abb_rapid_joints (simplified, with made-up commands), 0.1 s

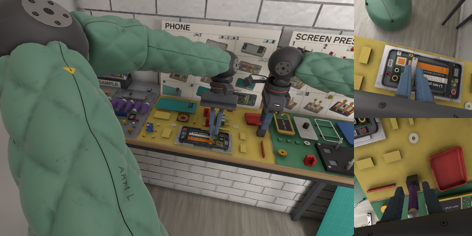R joints 102 7 -92 81 101 -92 -17, 785 197 58, 0 0 -100, 100 2 0, 34. L joints -48 137 38 96 136 -94 33, 712 356 47, -50 -1 -86, -3 100 0, 8. Torso joints 442. Camera 190 362 488, 77 17 -62, 24 -97 3
T_ROB_R: MoveAbsJ [102.2,7.3,-91.8,81.0,101.5,-91.5,-17.4], v10, fine, tool0;
T_ROB_R: g_MoveTo 33.9;
T_ROB_L: MoveAbsJ [-47.5,137.3,37.7,96.3,136.1,-93.9,33.1], v10, fine, tool0;
T_ROB_L: g_MoveTo 8.3;
Set_torso [442.4];

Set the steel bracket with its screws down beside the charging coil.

T_ROB_R: MoveAbsJ [102.4,5.7,-91.8,80.1,102.2,-90.3,-16.8], v150, fine, tool0;
T_ROB_L: MoveAbsJ [-49.1,138.0,37.7,90.3,135.5,-96.5,29.1], v300, fine, tool0;
T_ROB_L: g_MoveTo 7.5;
